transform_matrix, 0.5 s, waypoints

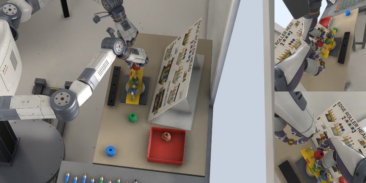R 626 167 130, 0 0 -100, 90 44 0, 31, tips 15 23 124, 24 69 125, 7 69 126, -10 43 56, -22 42 51. L 566 259 137, 0 0 -100, -73 68 0, 6, tips 15 -32 124, 16 -60 125, 7 -45 63, -10 -43 56, -22 -42 51. Base. Camera 798 -1005 1768, -8 53 -84, 99 13 -1
right matrix: -0.439 0.898 -0.004 0.626 0.898 0.439 0.000 0.167 0.001 -0.003 -1.000 0.130; gripper: 0.031; thumb: 0.015 0.023 0.124; index: 0.024 0.069 0.125; middle: 0.007 0.069 0.126; ring: -0.010 0.043 0.056; little: -0.022 0.042 0.051
left matrix: -0.680 -0.733 -0.003 0.566 -0.733 0.680 0.000 0.259 0.002 0.002 -1.000 0.137; gripper: 0.006; thumb: 0.015 -0.032 0.124; index: 0.016 -0.060 0.125; middle: 0.007 -0.045 0.063; ring: -0.010 -0.043 0.056; little: -0.022 -0.042 0.051
base: 0.000 0.000 0.000

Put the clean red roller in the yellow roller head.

right matrix: -0.439 0.898 -0.003 0.626 0.898 0.439 0.000 0.167 0.001 -0.003 -1.000 0.119; gripper: 0.017; thumb: 0.016 0.034 0.122; index: 0.024 0.063 0.124; middle: 0.006 0.063 0.124; ring: -0.011 0.042 0.056; little: -0.021 0.042 0.051
left gripper: 0.000; thumb: 0.016 -0.040 0.122; index: 0.017 -0.052 0.123; middle: 0.007 -0.045 0.062; ring: -0.011 -0.043 0.056
